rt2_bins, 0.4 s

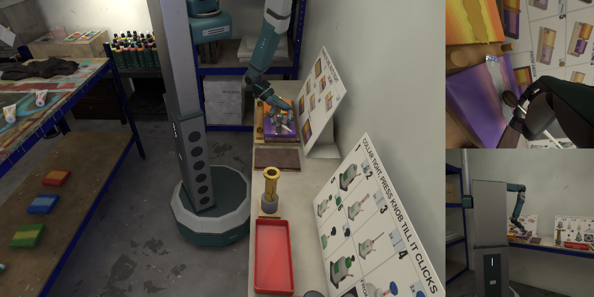R 210 -371 67, -27 -52 -81, 88 -47 1, 1, tips 18 35 106, 19 55 108, 7 45 63. Base. Camera -360 -1125 735, 29 72 -64, 91 -42 -6

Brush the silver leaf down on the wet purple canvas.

0 117 114 128 128 128 117 255 128 128 128 128 128 128 128 128 128 128 128 128
